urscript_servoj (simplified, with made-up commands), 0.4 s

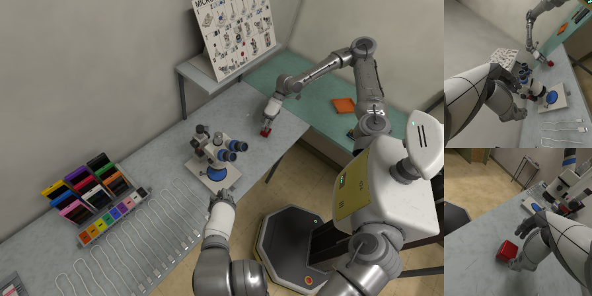R joints 77 98 -89 129 122 -39 -48, 467 -329 88, 0 2 -100, 24 97 2, 60, tips 12 13 134, 26 89 135, 7 88 135, -11 43 72. L joints 37 61 12 117 117 -81 -40, 547 278 340, 37 -40 -84, 6 91 -41, 48, tips 13 -19 134, 25 -83 135, 7 -83 135, -11 -44 71. Torso joints 681. Base. Camera 501 492 995, 13 -54 -83, -94 -34 7
right: servoj([1.3376, 1.7058, -1.5461, 2.2534, 2.1287, -0.6809, -0.8312])
right: rq_move(108)
right: set_thumb([0.012, 0.013, 0.134])
right: set_index([0.026, 0.089, 0.135])
right: set_middle([0.007, 0.088, 0.135])
right: set_ring([-0.011, 0.043, 0.072])
left: servoj([0.6469, 1.0708, 0.2155, 2.0425, 2.0386, -1.4148, -0.6926])
left: rq_move(138)
left: set_thumb([0.013, -0.019, 0.134])
left: set_index([0.025, -0.083, 0.135])
left: set_middle([0.007, -0.083, 0.135])
left: set_ring([-0.011, -0.044, 0.071])
set_torso([0.681])
set_base([0.000, 0.000, 0.0000])

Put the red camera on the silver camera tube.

right: servoj([1.3225, 1.6974, -1.5501, 2.2511, 2.1207, -0.6636, -0.8429])
left: set_thumb([0.013, -0.018, 0.134])
left: set_middle([0.007, -0.082, 0.135])
